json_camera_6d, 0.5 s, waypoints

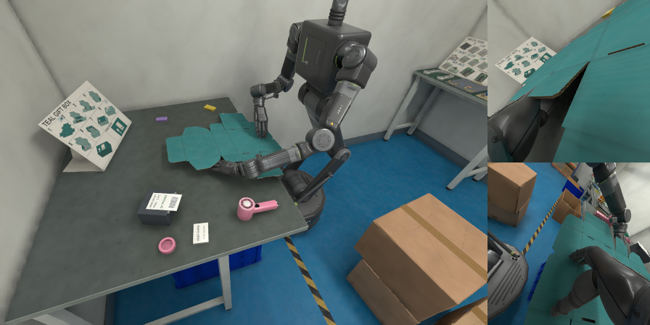R 108 -187 1303, -2 74 67, 16 66 -73, 96, tips 15 -12 123, 21 106 124, 4 106 125, -15 106 122, -28 104 102. L -91 64 1110, -26 57 78, 77 61 -19, 27, tips 54 -104 74, 27 -140 102, 4 -154 102, -18 -145 97, -40 -121 88. Base. Camera 1569, 2 -73 -68
{"right": {"position": [0.108, -0.187, 1.303], "rotation": [0.987, -0.092, 0.132, 0.159, 0.661, -0.733], "gripper": 0.096, "thumb": [0.015, -0.012, 0.123], "index": [0.021, 0.106, 0.124], "middle": [0.004, 0.106, 0.125], "ring": [-0.015, 0.106, 0.122], "little": [-0.028, 0.104, 0.102]}, "left": {"position": [-0.091, 0.064, 1.110], "rotation": [0.583, -0.548, 0.600, 0.768, 0.613, -0.187], "gripper": 0.027, "thumb": [0.054, -0.104, 0.074], "index": [0.027, -0.140, 0.102], "middle": [0.004, -0.154, 0.102], "ring": [-0.018, -0.145, 0.097], "little": [-0.040, -0.121, 0.088]}, "base": [0.000, 0.000, 0.000]}

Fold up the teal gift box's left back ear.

{"right": {"position": [0.015, -0.192, 1.280], "rotation": [0.995, -0.053, 0.079, 0.094, 0.669, -0.738], "gripper": 0.096, "thumb": [0.015, -0.012, 0.124], "index": [0.021, 0.105, 0.124], "middle": [0.004, 0.107, 0.126], "ring": [-0.013, 0.107, 0.122], "little": [-0.028, 0.105, 0.103]}, "left": {"position": [-0.092, 0.064, 1.110], "rotation": [0.584, -0.545, 0.602, 0.766, 0.616, -0.186], "gripper": 0.028, "thumb": [0.055, -0.104, 0.074], "index": [0.027, -0.142, 0.098], "middle": [0.004, -0.154, 0.102], "ring": [-0.018, -0.145, 0.097], "little": [-0.040, -0.123, 0.086]}, "base": [0.000, 0.000, 0.000]}
